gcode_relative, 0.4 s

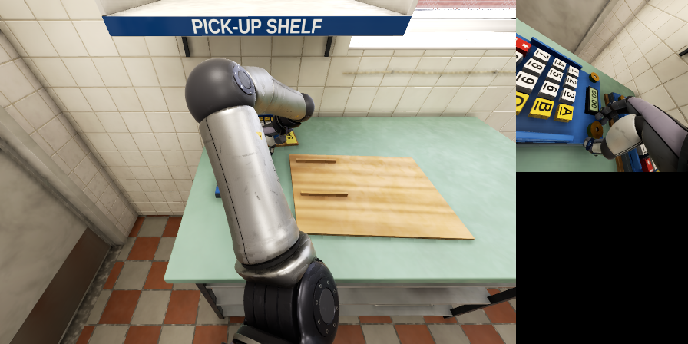R 269 -559 40, 1 4 -100, 98 -22 0, 33, tips 13 17 104, 20 62 106, 5 62 105, -8 34 55. Base. Head -67 45. Camera 82 -77 458, 28 -65 -70, -92 -39 0

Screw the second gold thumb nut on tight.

G91 G1 X0.4 Y-0.1 Z0.0 A-1.4 B0.6 C23.0 S32.9
